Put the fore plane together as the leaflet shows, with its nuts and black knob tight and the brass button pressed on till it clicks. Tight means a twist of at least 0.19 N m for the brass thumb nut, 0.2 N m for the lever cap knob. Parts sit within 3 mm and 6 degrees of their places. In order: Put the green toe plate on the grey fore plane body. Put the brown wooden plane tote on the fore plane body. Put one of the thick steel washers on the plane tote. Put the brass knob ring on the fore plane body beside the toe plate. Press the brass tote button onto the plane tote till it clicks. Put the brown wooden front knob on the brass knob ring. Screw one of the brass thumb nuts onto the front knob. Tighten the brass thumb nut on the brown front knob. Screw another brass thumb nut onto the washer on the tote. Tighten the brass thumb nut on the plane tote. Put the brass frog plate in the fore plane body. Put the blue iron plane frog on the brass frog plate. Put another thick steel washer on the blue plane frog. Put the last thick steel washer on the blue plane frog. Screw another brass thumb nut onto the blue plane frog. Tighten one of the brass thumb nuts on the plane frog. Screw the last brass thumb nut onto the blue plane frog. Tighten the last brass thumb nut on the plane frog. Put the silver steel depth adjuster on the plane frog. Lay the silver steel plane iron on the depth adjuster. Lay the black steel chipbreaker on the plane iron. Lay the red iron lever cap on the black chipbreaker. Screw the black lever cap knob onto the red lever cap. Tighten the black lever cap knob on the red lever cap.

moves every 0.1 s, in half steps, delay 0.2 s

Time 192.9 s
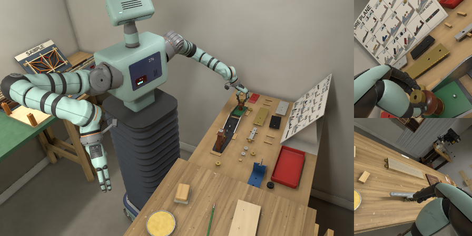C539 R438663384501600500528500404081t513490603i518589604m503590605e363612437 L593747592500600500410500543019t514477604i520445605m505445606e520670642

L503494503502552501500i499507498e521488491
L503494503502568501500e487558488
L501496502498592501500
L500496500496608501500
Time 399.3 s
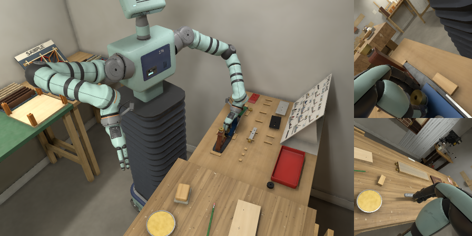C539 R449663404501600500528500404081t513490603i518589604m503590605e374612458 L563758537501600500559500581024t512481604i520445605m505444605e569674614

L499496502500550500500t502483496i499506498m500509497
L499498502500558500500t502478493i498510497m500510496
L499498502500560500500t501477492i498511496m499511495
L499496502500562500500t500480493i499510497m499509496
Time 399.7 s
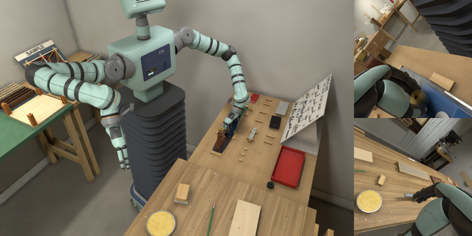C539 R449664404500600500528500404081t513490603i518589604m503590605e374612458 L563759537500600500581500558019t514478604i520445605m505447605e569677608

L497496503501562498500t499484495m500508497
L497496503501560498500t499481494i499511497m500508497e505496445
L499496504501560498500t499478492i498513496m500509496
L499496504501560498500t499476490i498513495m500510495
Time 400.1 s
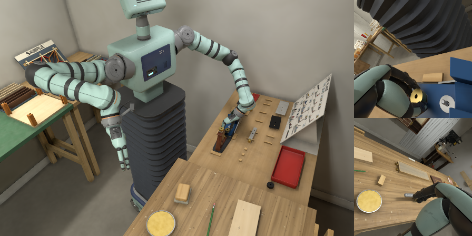C539 R449664404500600500528500404081t513490603i518589604m503590605e374612458 L563759537500600499598500520018t515477604i520445605m505448604e570677598

L499496504502556501500i498514495
L499496504502536501500
hold
L501496504
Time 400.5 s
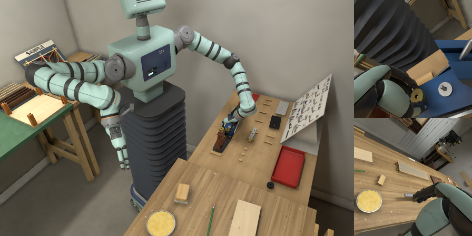C539 R449664404500600500528500404081t513490603i518589604m503590605e374612458 L563758537500600500598500478017t515476604i519445605m505448604e570677589

hold
Lt498482494i499511497m500507497
Lt499494498i500504499m500502499
L501496504500496500500t500501500i500499500m500499500
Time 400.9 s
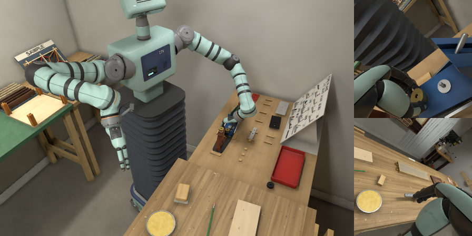C539 R449664404501600500528500404081t513490603i518589604m503590605e374612458 L563758537500600500597500476017t515477604i519445605m505448604e570677588

L500496506500494500500t500501500i500499500m500499500
L500498506501488498500t500502500i500498500m500498500
L501498504499454498500t500502500i500498500m500498500
L499498502498418499500t500503500i500496500m500496500
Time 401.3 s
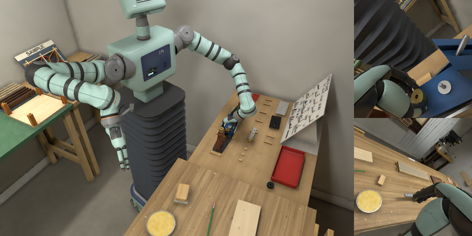C539 R449664404501600500528500404081t513490603i518589604m503590605e374612458 L563758537500600500599500485022t515479604i519443605m504446605e570677589

L499498504499402502500t500503500i500498500
L501498504498400501500t498501501i501503500m501501501e500492579
L501496502498400499500i501505500m501503501
L500496500498406501500m501504500
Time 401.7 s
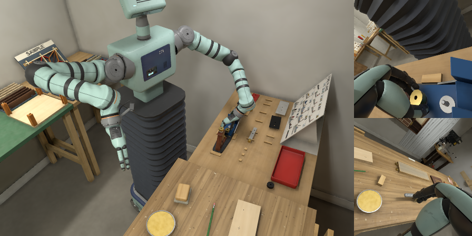C539 R449663404501600500528500404081t513490603i518589604m503590605e374612458 L563759537501600501584499554027t514482604i520442605m505443605e570677605

L500496500498438501500t499500500i500505500m500499500
L499496502498474501500i500505500
Lt500497500i500501500m500502500
L502496501498506499500t501490498i499503499m500506498
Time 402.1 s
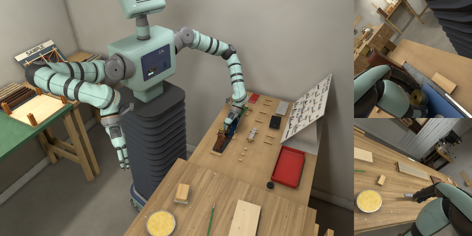C539 R449663404501600500528500404081t513490603i518589604m503590605e374612458 L563759537500600500559500580025t513482605i520446606m505443606e569675614

L501496502498528499500t501481495i498507497m500510496
L499496502500550500500t501479494i498510497m499510496
L499496502500560500500t501482494i498510496
L498496501500560500500
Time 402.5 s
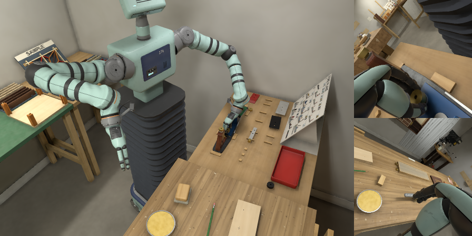C539 R449664404500600500528500404081t513490603i518589604m503590605e374612458 L563759537500600500578500562018t514477604i520445605m505447605e569676611

L498496501501560498500t499482494i499512496
L497496503501562498500t497480493i499514495m501508496
L498496506500562500500t496477491i499516495m501509496e503498445
L498496506502560501500t496476491
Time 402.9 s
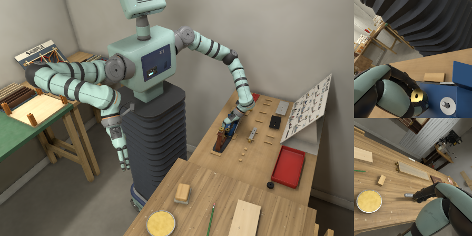C539 R449664404500600500528500404081t513490603i518589604m503590605e374612458 L563759537500600499598500520017t518477604i520445605m504449604e570678601

L499496504502560499500t495476491
L498496506501558498500
L500496506501536498500
Lt492476490
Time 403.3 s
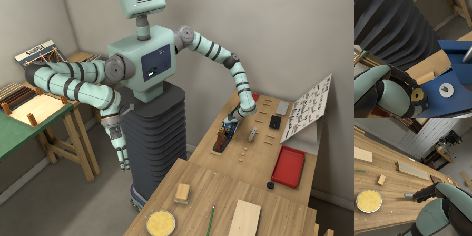C539 R449664404500600500528500404081t513490603i518589604m503590605e374612458 L563758536500600499598500482016t519477604i520445605m505450604e570678590

hold
L502496509500502500500
Lt490476490i498516494m500507496
hold
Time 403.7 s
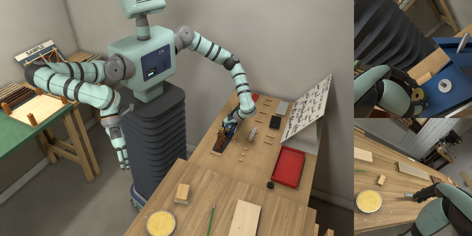C539 R449664404501600500528500404081t513490603i518589604m503590605e374612458 L563758536500600500597500476016t519476604i520445605m505450604e570678588

Lt496483494i498512496m500506497
L500496506500498500500t497494498i499504499m501502499
L500496506500496500500t501501500i499499500m501500500
L500496506501496498500t500501500i500498500m501499500
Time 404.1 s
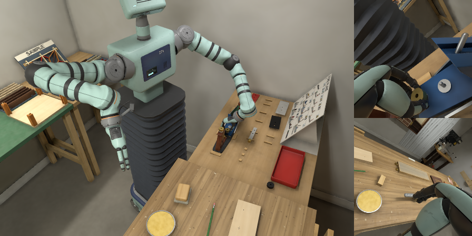C539 R449664404501600500528500404081t513490603i518589604m503590605e374612458 L563758536500600500597500477017t519477604i521445605m504450604e570678588

L500498506501490498500t500502500i500498500m501498500
L502498507500456500500t499502500i500498500m500497500
L502498507500422500500t493500501i499504500m501499501
L500498506500406500500t493500501i499506500e503494576
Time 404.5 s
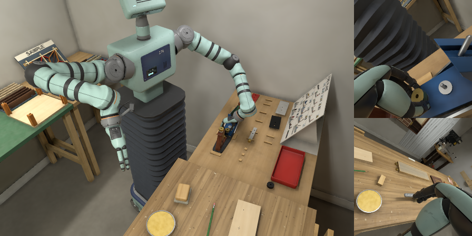C539 R449664404501600500528500404081t513490603i518589604m503590605e374612458 L563758537500600500600500500023t519480604i521442606m504446605e570678592

L501498504498408499500m501500500
L501498502498440501500t499493499i500503499m500503499
L502496501498476501500t503482494i499506497m500509496
Lt503472490i498512495m499514494
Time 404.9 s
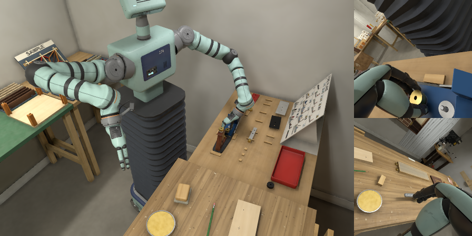C539 R449663404501600500528500404081t513490603i518589604m503590605e374612458 L563758537500600500587500550021t513479605i520446606m505445606e570677606

L501496498500504500500t502478492i498511496m499512495
L500496500500522500500t500479493
L500496500498540499500t500477491i498512496m500513494
L501496498498548499500t500474490i498514496m500514494
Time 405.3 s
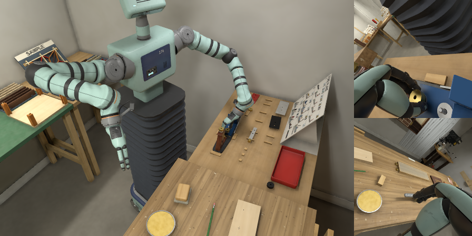C539 R449663404501600500528500404081t513490603i518589604m503590605e374612458 L563759537500600500592500540018t515477604i520446605m504446605e570677605

L500496500500550500500t498473489i498515495
L499496502501550498500m500513494
L499496502501550498500t495473489
L499496504501550498500
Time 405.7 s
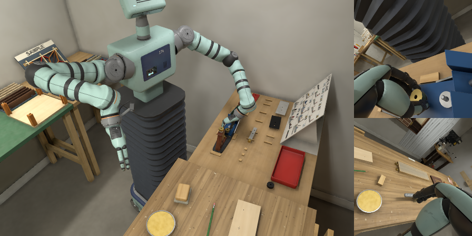C539 R449664404500600500528500404081t513490603i518589604m503590605e374612458 L563759537500600499600500508017t517476604i521445606m504448605e570678596

L499496504500548500500
L501496504500530500500t494474489i497516494m500510495
L500496506
Le504492495
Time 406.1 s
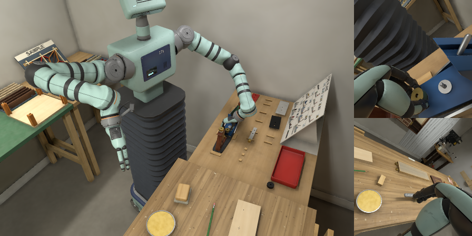C539 R449664404501600500528500404081t513490603i518589604m503590605e374612458 L563759536500600499597500477016t519476604i521445606m504450604e569678589

Lt491474489
hold
Lt496481493i497513496m501507497
Lt497493498i499504499m500502499
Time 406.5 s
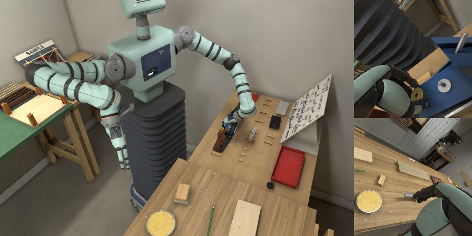C539 R449664404501600500528500404081t513490603i518589604m503590605e374612458 L563759536500600499597500477016t519476604i521445606m504450605e570677588

L500496506500498500500t500501500i500499500m500499500
L500496506500496500500i500499500m500499500
L500496506500496500500t499502500i500498500m500498500
Lt499502500i500498500m500498500
Lt498505500i500495500m500493500
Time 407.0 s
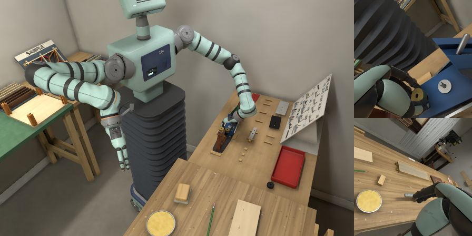C539 R449664404501600500528500404081t513490603i518589604m503590605e374612458 L563758537500600499598500479020t519478604i521443606m503448605e570677589

L501498504500498500500t496507500i500494499m501489499
Lt495505500i499495499m502489499
Lm502494500
Lt497501500i499499500m501499501
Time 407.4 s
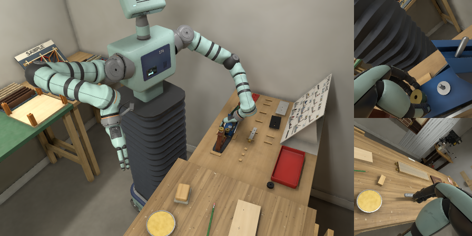C539 R449663404501600500528500404081t513490603i518589604m503590605e374612458 L563758537500600499598500479034t516484604i521438605m504438604e570677589

L498490501
L498478501
L499472502
L499474502
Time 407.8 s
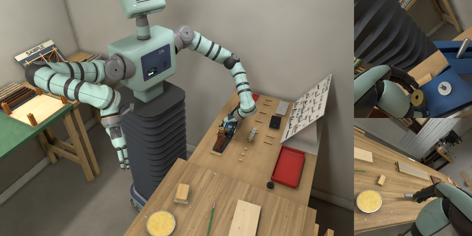C539 R449664404501600500528500404081t513490603i518589604m503590605e374612458 L563756537500600499598500479036t513485604i520436605m505436605e571676590

L499482504
hold
hold
hold
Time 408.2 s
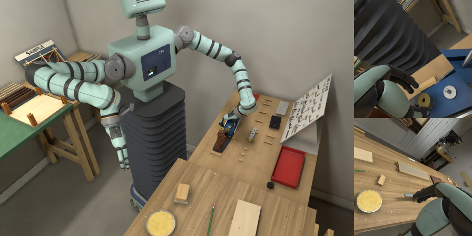C539 R449664404501600500528500404081t513490603i518589604m503590605e374612458 L563753537500600499598500480036t513485604i520436605m505436605e572674591

hold
hold
L501498502
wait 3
Le498508501
Le490522507
Le484532512
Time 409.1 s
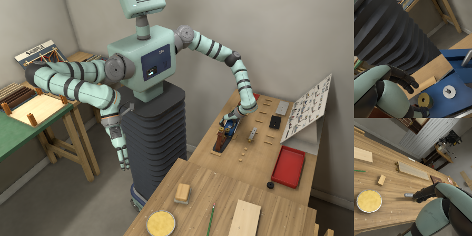C539 R449664404501600500528500404081t513490603i518589604m503590605e374612458 L563753537500600500598500479036t513485604i520436605m505436605e572675591

Le480534511
hold
hold
hold
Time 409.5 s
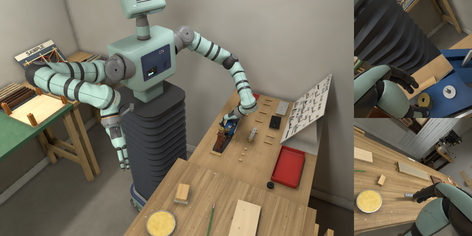C539 R449663404501600500528500404081t513490603i518589604m503590605e374612458 L563753537500600499598500480036t513485604i520436605m505436605e568681593

L499482502500494500500t499501500i500499500m500499500
L501464504500484500500
L509450513500468500500
L520442526500454500500t500501500
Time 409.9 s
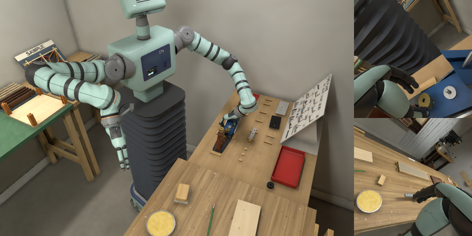C539 R449664404501600500528500404081t513490603i518589604m503590605e374612458 L563749537500600500599500485037t513485604i520436605m505436605e570679596

L542454551500444500500
L564474576499436502500
L576488590499434502500
L581494596500434500500
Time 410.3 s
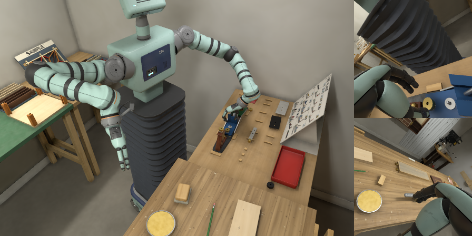C539 R449664404501600500528500404081t513490603i518589604m503590605e374612458 L570740545501600500598499520038t513486604i520436605m505436605e571671614

L582498598500434500500
L581498596500434500500
L582498594500434500500
L580500593501434498500
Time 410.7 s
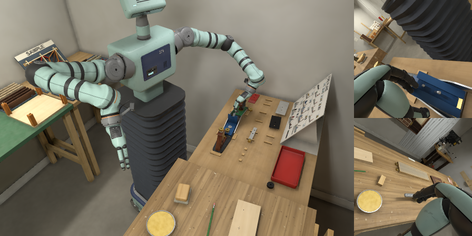C539 R449663404501600500528500404081t513490603i518589604m503590605e374612458 L590740569500600500571500571038t513486604i520436605m505436605e566664632

L573510587501436498500
L562522574501438498500
L540542549501444498500
L518558524501452498500
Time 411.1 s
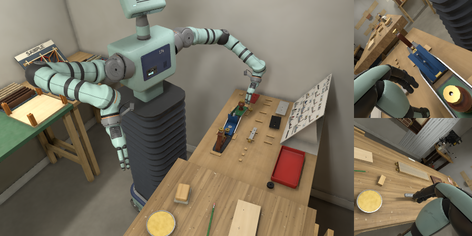C539 R449663404501600500528500404081t513490603i518589604m503590605e374612458 L605742586500600500534500594038t513486604i520436605m505436605e561662640

L504556507501466498500
L498546499501478498500
L497534497500488500500
L496522499
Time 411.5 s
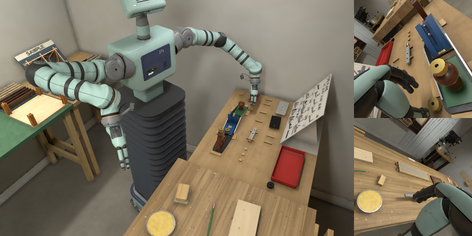C539 R449663404501600500528500404081t513490603i518589604m503590605e374612458 L609753592500600500502500600038t513486604i520436605m505436605e558669641

hold
L498500499
hold
hold
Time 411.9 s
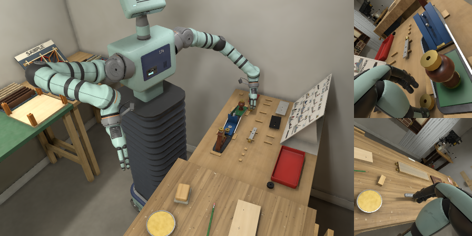C539 R449663404500600500528500404081t513490603i518589604m503590605e374612458 L609758591500600500499500600038t513486604i520436605m505436605e558672639

hold
hold
L498496499
L499496498
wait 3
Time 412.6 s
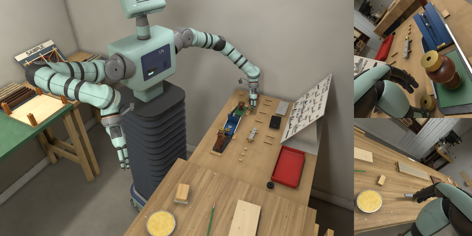C539 R449663404500600500528500404081t513490603i518589604m503590605e374612458 L609758591500600500499500600038t513486604i520436605m505436605e558672639

L499512502498498499500
L499526504
L497526503
L498520501
L500514500
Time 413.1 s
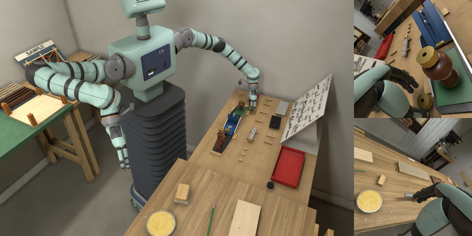C539 R449663404501600500528500404081t513490603i518589604m503590605e374612458 L609762591500600499498501600038t513486604i520436605m505436605e557676637

L500506500
hold
hold
Lt500497500i500502500m500503500
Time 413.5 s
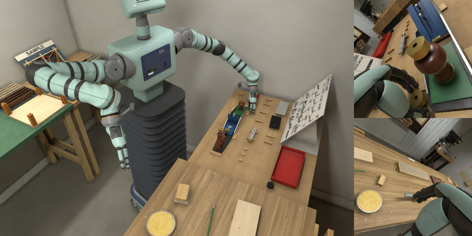C539 R449663404500600500528500404081t513490603i518589604m503590605e374612458 L609765591500600500498500600038t513486604i520436605m505436605e557678636

Lt500495500i500504500m500505500
Lm500505500
Lt500496500i500505500m500505500
Lt500496500i500505500m500505500
Lm500505500
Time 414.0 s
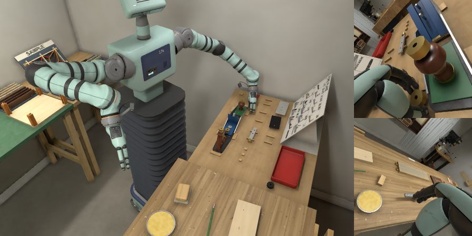C539 R449663404500600500528500404081t513490603i518589604m503590605e374612458 L609765591500600500498500600030t513482604i520438605m505441605e557678636

Lt500496500i500505500m500505500
Lt500496500i500501500m500506500
Lt500498499i500502499m500502499
Lt500492498i500505499m500504498
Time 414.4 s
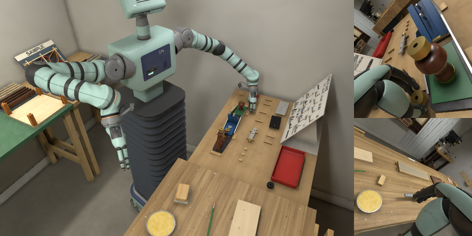C539 R449664404500600500528500404081t513490603i518589604m503590605e374612458 L609764591500600499498501600024t513479605i520440606m505445606e557678636

Lt501486496i499508498m500507496
Lt501485496i499509498
Lt501485496i499509498m500509496
hold
